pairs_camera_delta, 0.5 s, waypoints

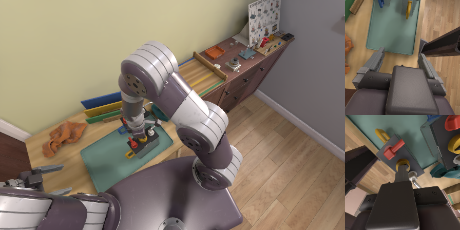R -148 102 728, -1 53 85, -19 -84 51, 0. L -425 248 581, 49 10 87, 60 69 -42, 94. Base. Camera 1753, 0 -53 -85

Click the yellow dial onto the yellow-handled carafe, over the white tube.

R: position x=+1 y=-6 z=-9 rotation rx=+0.1 ry=+0.1 rz=+0.0 grip=+35 | L: position x=+0 y=+0 z=-1 rotation rx=+0.0 ry=+0.4 rz=+0.3 | base forward=+0 left=+0 turn_left=+0.0
